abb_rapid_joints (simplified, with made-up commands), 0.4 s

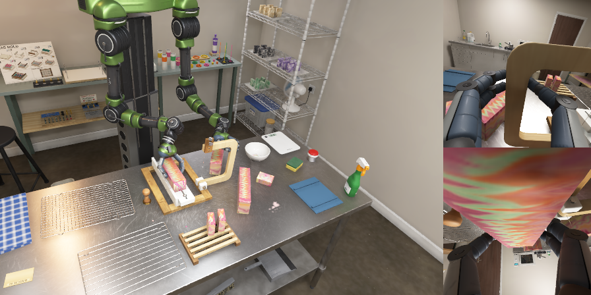R joints -22 -12 109 -54 -98 -42, 475 -219 114, 59 -20 -78, 33 94 0, 58, tips 0 -37 145, 12 38 147, -12 38 147. L joints -6 -3 87 98 -54 -7, 621 46 210, 94 -33 0, -33 -94 7, 29, tips 0 23 145, 12 -23 146, -12 -23 146. Torso joints 816. Base. Camera 1330 -949 1078, -50 64 -58, 75 66 8
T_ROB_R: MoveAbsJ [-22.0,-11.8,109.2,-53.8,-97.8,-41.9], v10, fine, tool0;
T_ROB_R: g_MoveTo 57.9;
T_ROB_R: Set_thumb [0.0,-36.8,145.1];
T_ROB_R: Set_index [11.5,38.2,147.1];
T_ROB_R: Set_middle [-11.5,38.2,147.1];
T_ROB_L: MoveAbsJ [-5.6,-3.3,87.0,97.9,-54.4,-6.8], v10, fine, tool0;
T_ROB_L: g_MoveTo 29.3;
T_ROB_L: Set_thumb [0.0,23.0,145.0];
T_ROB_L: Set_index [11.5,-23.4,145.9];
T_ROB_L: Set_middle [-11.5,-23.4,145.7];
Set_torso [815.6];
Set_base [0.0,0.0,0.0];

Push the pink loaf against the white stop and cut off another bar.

T_ROB_R: MoveAbsJ [-21.4,-11.2,108.5,-53.9,-97.3,-42.0], v20, fine, tool0;
T_ROB_R: g_MoveTo 43.1;
T_ROB_R: Set_thumb [0.0,-23.9,143.1];
T_ROB_R: Set_index [11.5,26.0,145.4];
T_ROB_R: Set_middle [-11.5,26.1,145.5];
T_ROB_L: MoveAbsJ [-5.6,-3.3,87.0,98.0,-54.3,-6.9], v10, fine, tool0;
T_ROB_L: g_MoveTo 14.4;
T_ROB_L: Set_thumb [0.0,0.5,136.5];
T_ROB_L: Set_index [11.5,-3.0,138.2];
T_ROB_L: Set_middle [-11.5,-4.4,138.6];
